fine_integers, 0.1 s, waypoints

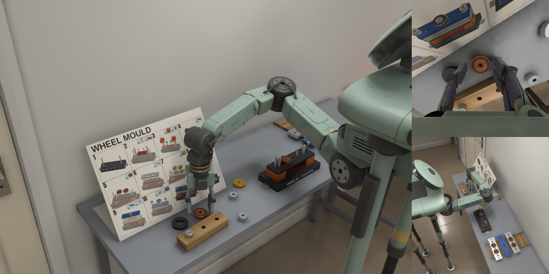R 550 303 37, 0 0 -100, -49 -87 0, 55. Base. Camera -223 896 865, 67 -54 -50, -62 -78 0
55027,30272,3734,-30355,8036,53,5534,0,0,0

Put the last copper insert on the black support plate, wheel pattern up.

54979,30304,2361,-30332,8135,-47,5537,17,-14,1
